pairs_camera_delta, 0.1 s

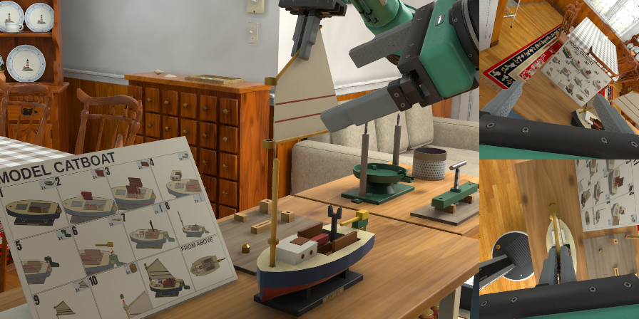R 106 -185 1167, -24 97 -4, -76 -16 63, 5. L 110 -74 668, -75 29 59, 34 -60 73, 110. Camera 527, 2 -97 -23

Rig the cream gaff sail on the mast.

R: position x=+7 y=+7 z=-9 grip=-5 | L: position x=+0 y=+0 z=+0
